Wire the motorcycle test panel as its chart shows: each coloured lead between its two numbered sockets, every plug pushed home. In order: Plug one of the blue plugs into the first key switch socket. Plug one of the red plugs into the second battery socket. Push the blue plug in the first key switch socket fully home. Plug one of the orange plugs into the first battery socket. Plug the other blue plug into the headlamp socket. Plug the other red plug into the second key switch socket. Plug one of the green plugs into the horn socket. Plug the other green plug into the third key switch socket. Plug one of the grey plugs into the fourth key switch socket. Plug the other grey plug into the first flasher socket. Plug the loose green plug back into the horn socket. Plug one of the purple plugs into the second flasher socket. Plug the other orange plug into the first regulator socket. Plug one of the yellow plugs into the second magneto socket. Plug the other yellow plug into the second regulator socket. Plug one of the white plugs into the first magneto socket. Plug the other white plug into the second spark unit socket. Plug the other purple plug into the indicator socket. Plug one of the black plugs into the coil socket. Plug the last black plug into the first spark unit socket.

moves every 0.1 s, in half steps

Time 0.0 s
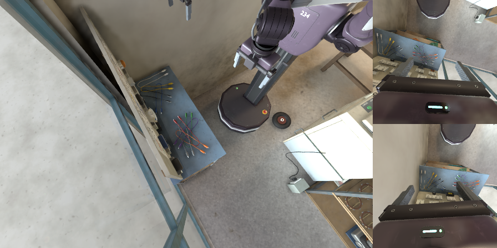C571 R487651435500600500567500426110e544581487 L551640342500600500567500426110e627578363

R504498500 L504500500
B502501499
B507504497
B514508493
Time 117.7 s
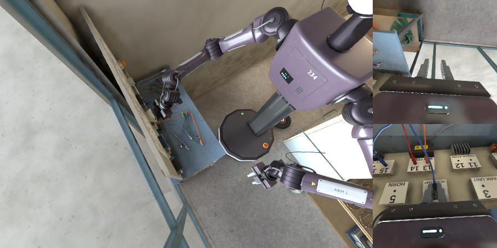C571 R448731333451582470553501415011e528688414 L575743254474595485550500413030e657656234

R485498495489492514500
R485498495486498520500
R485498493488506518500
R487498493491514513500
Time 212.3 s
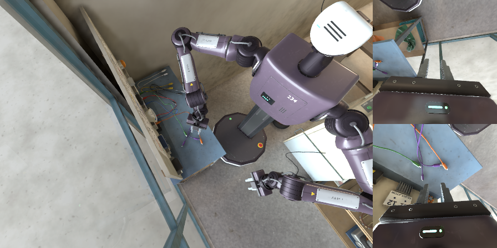C571 R503748320491595472596500472030e488665408 L572748250472596492528500404030e662672235

B494457541
B495467531
B497479520
B499491509
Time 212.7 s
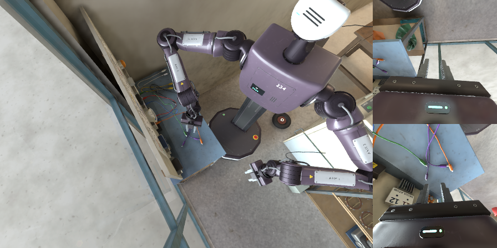C571 R497748322494595471598500481030e474665408 L573747259473596489537500407030e665672253

hold
hold
hold
hold
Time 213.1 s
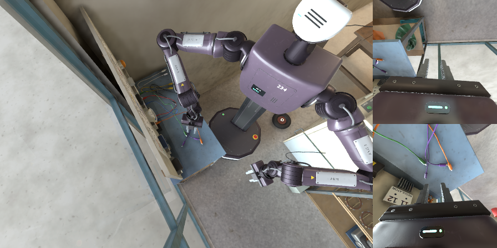C571 R498748321494596471598500482030e473665408 L574748258473596489538500407030e665672253

hold
hold
hold
hold
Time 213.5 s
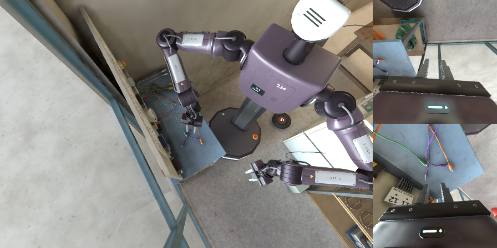C571 R498748321494595471598500482030e473665408 L574748258473596489538500407030e665672253

R497502524497488501488
R490508550494476501500
R485514580493464500500
R479516600489452498500
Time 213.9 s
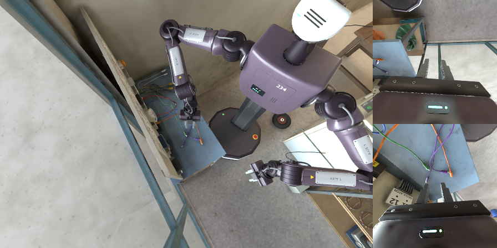C571 R496749328498595468600501494030e478663423 L574748258473596489538500407030e665672253

R477518611488448497500
R476518613488446497500
R477520611488444497500
R475520610489442495500
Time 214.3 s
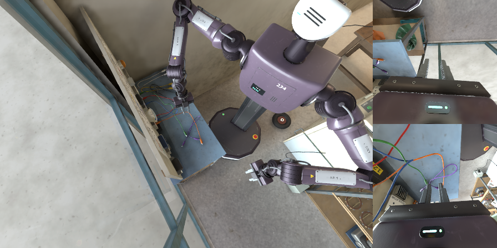C571 R490754356516591462592500538018e494654445 L574748259473596489538500407030e665672253

R476520613492442495500e530484528
R475520614490442494500
R476522613491442492500
R478522614492442490500
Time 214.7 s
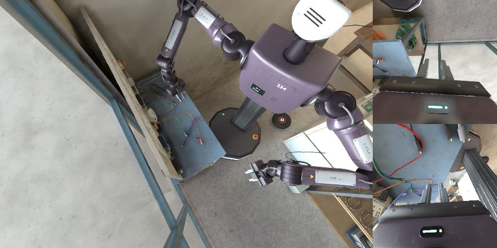C571 R484759381537587467567500574018e498651448 L574748258473596489538500407030e665672253

R477522611494442491500
R478522607495444492500
R486534581497456493500
R496548552499470494500
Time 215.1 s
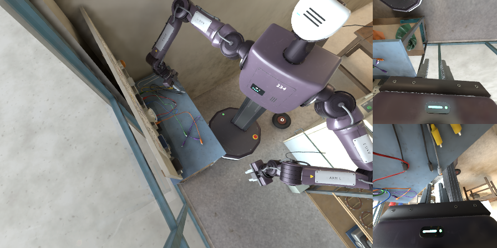C571 R480764401551583479537500593018e491654442 L574748258473596489538500407030e665672253

R503546525500484496500
R506532506
R507516500
R504504500
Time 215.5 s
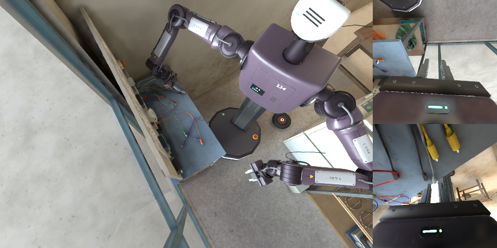C571 R480773406556581484528500596018e487659438 L574748258473596489538500407030e665672253

hold
hold
R515514495499500502500
R527530491
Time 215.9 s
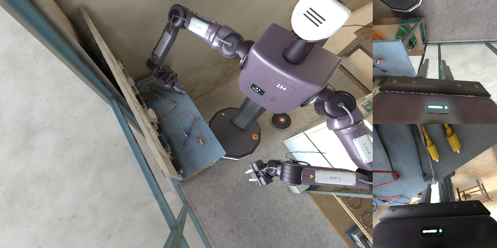C571 R480773406555582484528500596018e487659438 L574748259473596489538500407030e665672253

R522534495
R511530498
R504518500
R503504499
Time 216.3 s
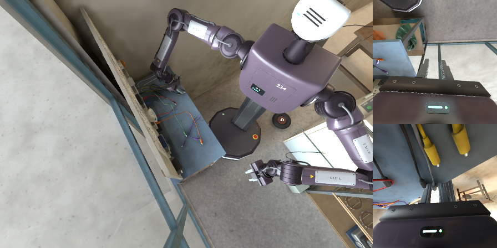C571 R484780405555582484528500596018e486661436 L574748258473596489538500407030e665672253

hold
R503500499501500503482
hold
hold
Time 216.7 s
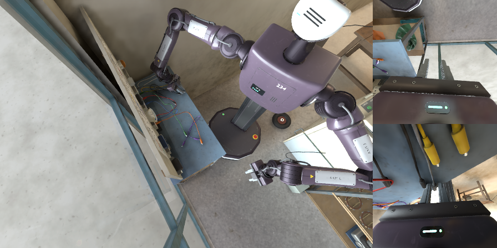C571 R484780405555582484528500596018e486661436 L574748258473596489538500407030e665672253

hold
R503500499
hold
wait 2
R500474500
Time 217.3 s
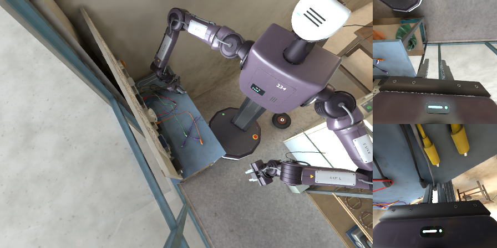C571 R484780405554582484528500596010e486661436 L574748258473596489538500407030e665672253

R496444500498504499500
R485426498498522499500
R478426493500542500500
R471440489500556500500e542468538
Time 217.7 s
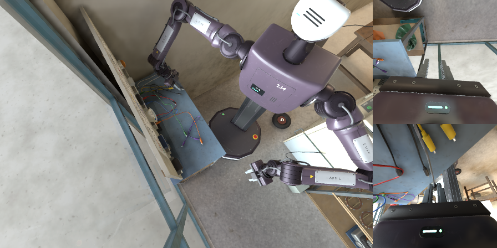C571 R480767404551582475543500590010e492652443 L574748258473596489538500407030e665672253

R468454487498562499500e545478541
R466462486498564499500
R468464487500566500500
R468464487500566500500
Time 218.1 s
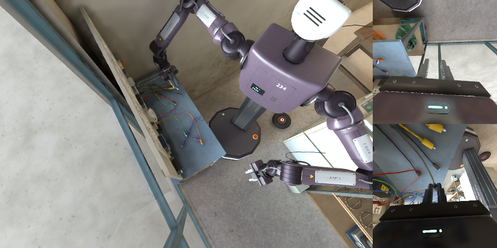C571 R472758401534582454581500559010e504648452 L574748259473596489538500407030e665672253

R468462487497566501500
R468462487497564501500e569508537
R465462488500564500500
R461462487500566500500
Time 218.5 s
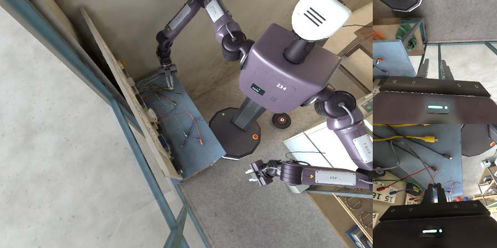C571 R466751399511582443598501520010e519648460 L574748259473596489538500407030e665672253

R459462486500566500500
R457462485497564501500
R455460486497564501500e540524511
R450458485499566502500e529530507
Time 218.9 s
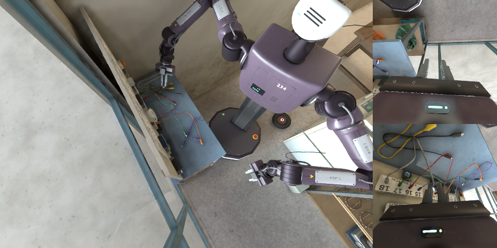C571 R454742395479581446593500464010e530652464 L574748258473596489538500407030e665673253

R447458483499566502500
R445458482497564501500
R444460481497562501500
R438468475499552502500
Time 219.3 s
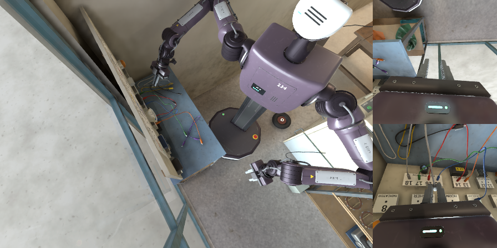C571 R442733391455580461565500424010e529656464 L574748258473596489538500407030e664672253

R437480472499538502500
R449492475500520500500
R467498481e457510482
R486500491500502500500
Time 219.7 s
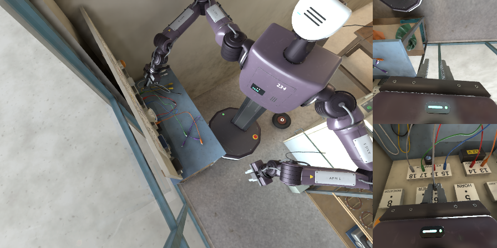C571 R430731385449580470551500414010e517658460 L573748258473596489538500407030e665672253

R498498499
hold
hold
hold
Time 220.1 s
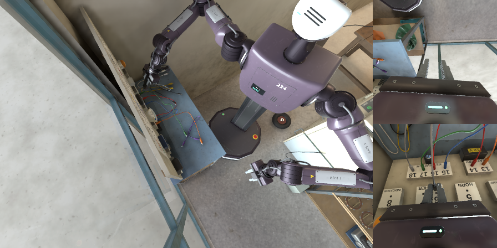C571 R429731385449580470550500414010e516659460 L574748258473596489538500407030e665672253

hold
hold
hold
hold
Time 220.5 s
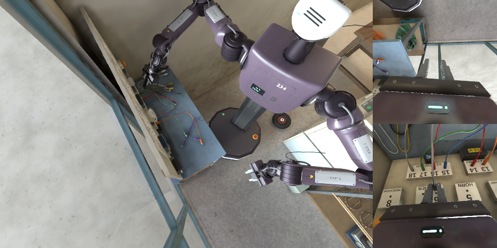C571 R429731385449580470550500414010e516659460 L574748258473596489538500407030e665672253

hold
R496498495501500503500
R486498491500500504500
R483498489
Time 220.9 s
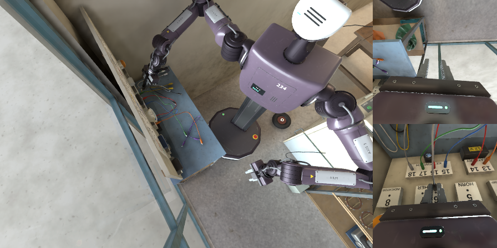C571 R428731384447580470550500414010e514658459 L574748258473596489538500407030e665672253

R483498489
R486498489
R486498491
R490498494
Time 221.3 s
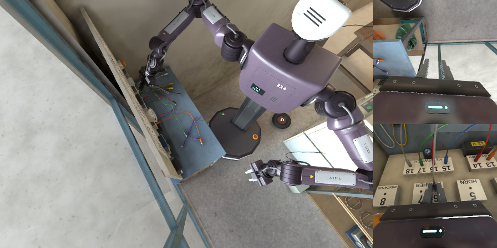C571 R424731382447579470550500414010e510658457 L574748258473596489538500407030e665672253

R492498495
R490496494
R486496491
R483498489
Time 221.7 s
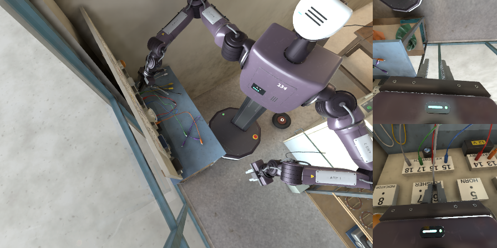C571 R423731381448580470550500414010e508658456 L574748259473596489538500407030e665672253

R482498491
R484496492498502503500
R488496493
hold
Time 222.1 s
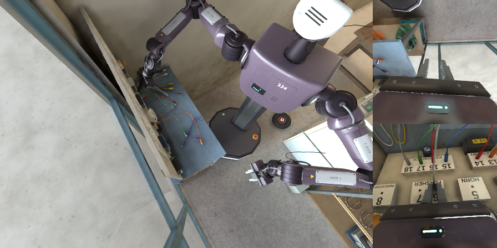C571 R422731381448580471550500413011e507658455 L574748258473596489538500407030e664672253

hold
hold
R490494494502500497500
R488492493505498492500
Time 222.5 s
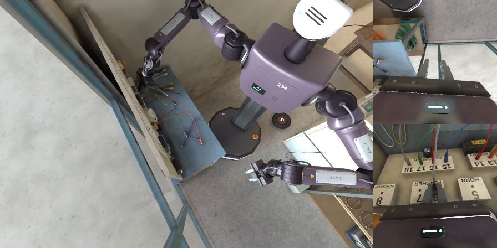C571 R422731381450582472550501413011e505658454 L574748259473596489538500407030e664672253

R487494494501492498500
R487496494495488508500
R487496494490492515500
R487498494488498519500
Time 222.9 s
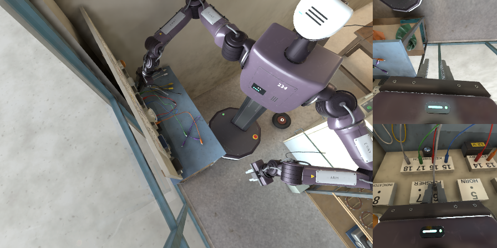C571 R421731381450580467555500416011e506658455 L574748259473596489538500407030e664672253

R488498493489506517500
R491498492493514512500
R491498492497516505500
R491496492501514498500
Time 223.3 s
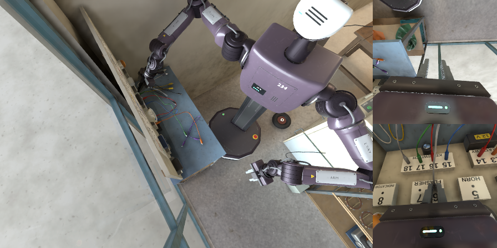C571 R421731380443576470548501412010e509658456 L574748259473596489538500407030e664672253

R491496492504510490500
R490494494505504489500
R490494494504494490500
R489494495502488494500e488504493
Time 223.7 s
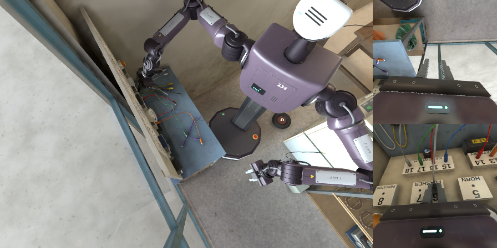C571 R422731380451584474548501412011e504658453 L574748258473596489538500407030e664672253

R489496495497492505500e505510503
R490496494492498516500e519506512
R490496494
hold
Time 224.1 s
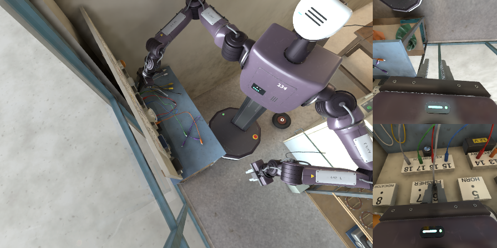C571 R421731380448580471550501413011e506659455 L574748259473596489538500407030e664673253

hold
hold
hold
hold
R498496499
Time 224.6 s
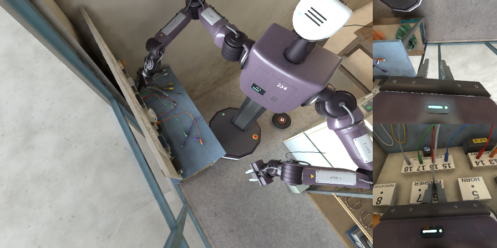C571 R421731380448581471550501413011e506659455 L574748259473596489538500407030e664673253

R505496503
R508496503
hold
R506496502499498502500
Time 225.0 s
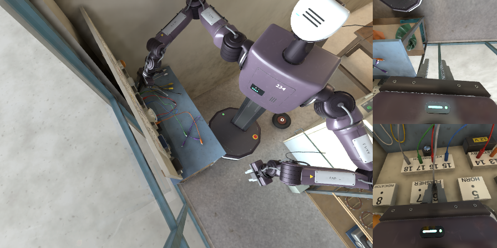C571 R421731380447579470550501413011e508659456 L573748258473596489538500407030e665673253

hold
hold
R506496502500500500513
hold
hold
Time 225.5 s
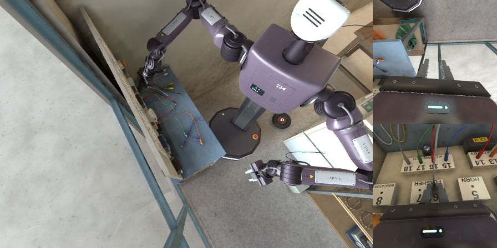C571 R422731381447579470550501413023e508659456 L574748258473596489538500407030e665673253

hold
R505496503
R521480511
R541464521500500500506
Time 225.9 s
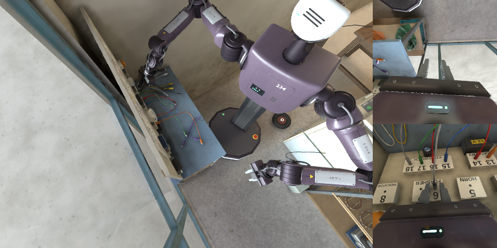C571 R425728382447579470550501413029e511659457 L573748258473596489538500407030e665673253

R560462536
R571468540e575502531
R560480533e563506521
R540494523
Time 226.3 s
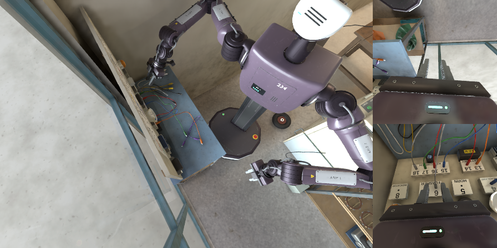C571 R438722390447579470550501413030e526659463 L574748259473596489538500407030e665672253

R520502510
hold
hold
hold
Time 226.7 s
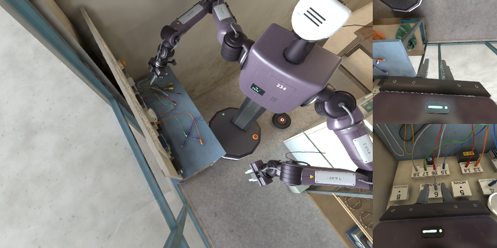C571 R439723390447579470550501413030e529659464 L573748258473596489538500407030e664672253

hold
hold
R503498502
R505498503
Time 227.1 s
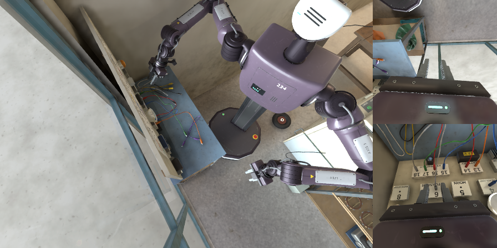C571 R439723391447579470550501413030e529659464 L574748258473596489538500407030e665672253

hold
hold
hold
R503494499 L502496501
R503484499e496488500 L502486501e498488499
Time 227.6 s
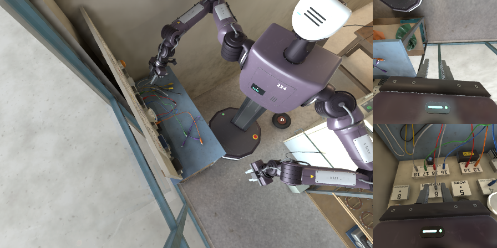C571 R439722391447579470550501413030e529659464 L574747258473596489538500407030e665672253

R502472501e496474500 L502472501e500474500
R502460501e496460500 L504460500e500462500
R503450502e498460499 L504452500e498460499
R504454500e498464499 L502454501e498462499
